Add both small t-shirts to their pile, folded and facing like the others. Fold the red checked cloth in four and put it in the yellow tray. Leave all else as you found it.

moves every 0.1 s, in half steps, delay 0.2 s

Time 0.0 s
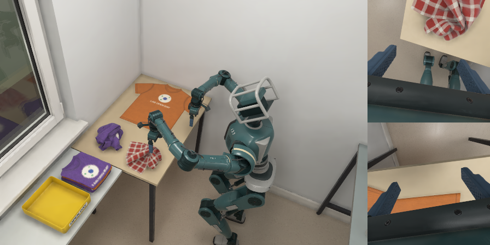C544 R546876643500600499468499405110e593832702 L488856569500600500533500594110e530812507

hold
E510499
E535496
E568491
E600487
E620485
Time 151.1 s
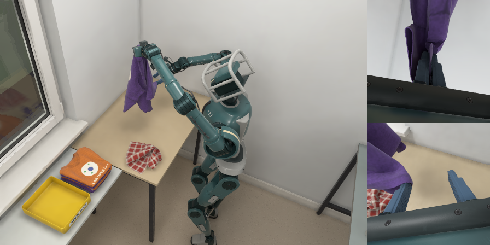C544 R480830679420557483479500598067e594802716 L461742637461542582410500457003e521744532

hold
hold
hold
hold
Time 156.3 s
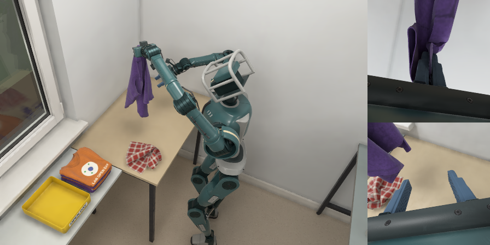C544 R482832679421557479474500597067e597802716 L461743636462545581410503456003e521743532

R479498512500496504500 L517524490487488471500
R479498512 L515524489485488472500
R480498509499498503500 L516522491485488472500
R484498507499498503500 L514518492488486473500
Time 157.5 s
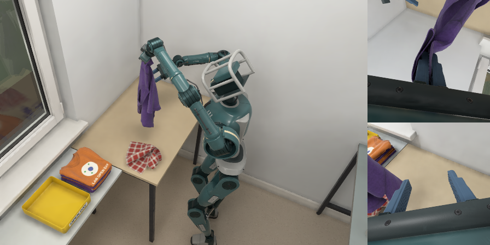C544 R471831684419552473468500595067e589803717 L470755631474577558443537426003e526742543

R492498501499496503500 L509508496502474479500
R492500501498496501500 L509508496502474479500
R493500503498496501500 L507508497504474479500
R495498502499496503500 L507508497504474479500
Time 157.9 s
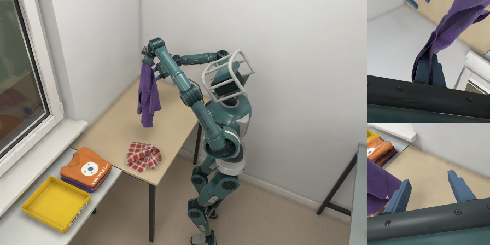C544 R469830685419551470465500594067e588804717 L472758630475580555468546417003e528741544

R495498502501496502500 L507506497503474481500
R494500501501496502500 L507506497503472481500
R494500501 L505506498502472479500
R494500501499498503500 L504504498502474479500e492508506
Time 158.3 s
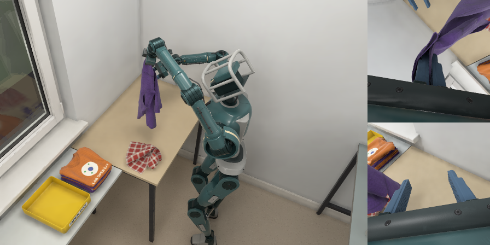C544 R468830685419550467463500593067e586804717 L473759629476582552492552415003e529740545

R496498500499496503500 L504504498504474479500
R496500500498496501500 L503504497504474479500
R496500500498496501500 L504502498503474481500
R496498502501496502500 L502502499503474481500
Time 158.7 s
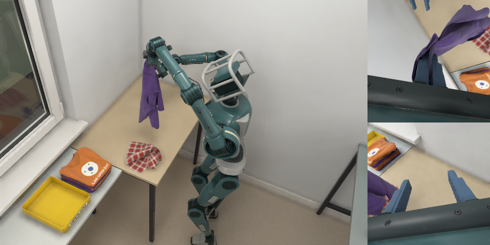C544 R466830685419548465460500592067e585804717 L474760629479585549518552417003e528741546

R498498501501496502500 L500502500504474481500
R497500499499494503500 L500500500506474480500
R497500499497492503500 L500500500508474479500
R498500501497492503500 L501500502509474481500e489506494
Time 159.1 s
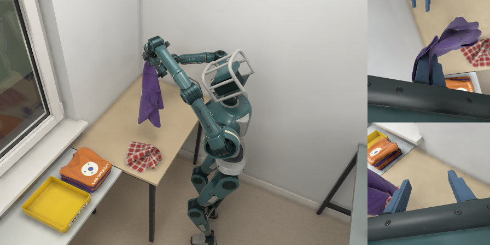C544 R465830685420547463458499591067e584804717 L475761629482586547542550424003e528742548

R498498501498490501500 L501500502511476480500
R497498499499490503500 L500498500511476480500
R497498499497490503500 L501500502511474480500
R498500501497490503500 L500500504510474483500
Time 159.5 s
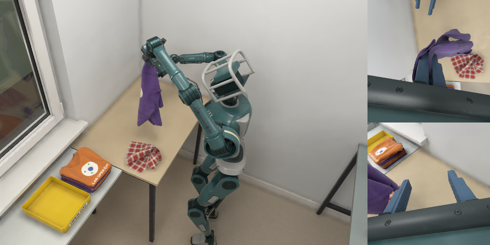C544 R465830685422545457452500588067e583805717 L475761629486586550562547437003e526743547

R498500501497490503500 L500498504510476483500
R499498498497490503500 L499498503511476480500
R499498498499490503500 L497500503511474480500
R497500499499490503500 L498500505511474480500
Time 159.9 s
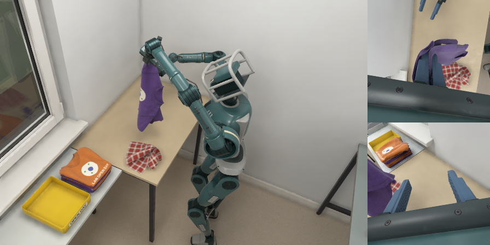C544 R465830685424542450445501584067e582805717 L475761630488583554579541454003e526743546

R497500499497490503500 L499498507510474483500
R498498501497490503500 L498498505510476483500
R500498500497492503500 L498498505511476480500
R499498498497492503500 L498498505511474480500
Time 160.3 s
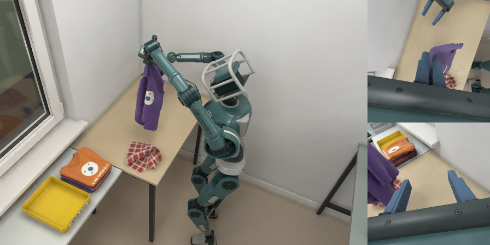C544 R464829685427540445440500580067e580806717 L475761630490581558590532472003e526743544

R499498498497490503500 L497496508511474480500
R499498498499490503500 L497496508512476482500
R500500500499490503500 L495496509512476482500
R500500500497490503500 L496496506510476483500
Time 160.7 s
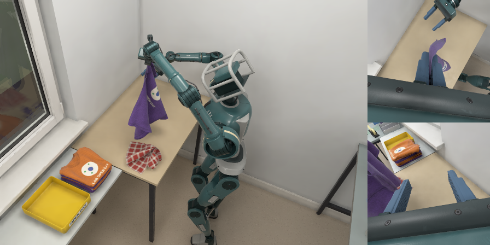C544 R464829685430536438434500575067e578807717 L474760632490577562598518494003e526742543

R498500501 L498498505506484489500
hold
L500500500
hold
